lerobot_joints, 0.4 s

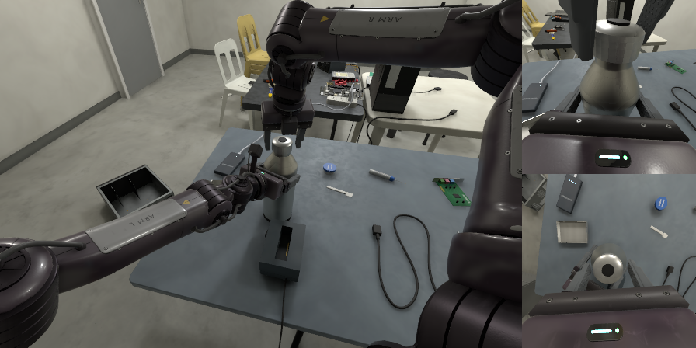R joints 141 47 -140 91 -73 19 -29, 561 -376 273, 22 -11 -97, -43 -90 0, 68. L joints 86 -17 -115 55 0 -5 102, 563 -375 179, 39 -85 -35, -91 -41 0, 91. Torso joints 652. Camera 128 -49 632, 65 -39 -65, -52 -85 0
{"right_j1.pos": 140.5, "right_j2.pos": 46.6, "right_j3.pos": -140.1, "right_j4.pos": 90.7, "right_j5.pos": -72.8, "right_j6.pos": 18.9, "right_j7.pos": -29.2, "right_grip.pos": 62, "left_j1.pos": 85.7, "left_j2.pos": -17.4, "left_j3.pos": -114.8, "left_j4.pos": 54.6, "left_j5.pos": 0.2, "left_j6.pos": -5.0, "left_j7.pos": 102.2, "left_grip.pos": 83, "t1.pos": 652.3}

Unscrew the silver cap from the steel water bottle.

{"right_j1.pos": 138.5, "right_j2.pos": 42.0, "right_j3.pos": -137.4, "right_j4.pos": 99.4, "right_j5.pos": -78.3, "right_j6.pos": 0.5, "right_j7.pos": 8.0, "right_grip.pos": 36, "left_j1.pos": 85.6, "left_j2.pos": -17.4, "left_j3.pos": -114.8, "left_j4.pos": 54.5, "left_j5.pos": 0.4, "left_j6.pos": -4.9, "left_j7.pos": 102.2, "left_grip.pos": 71, "t1.pos": 652.5}
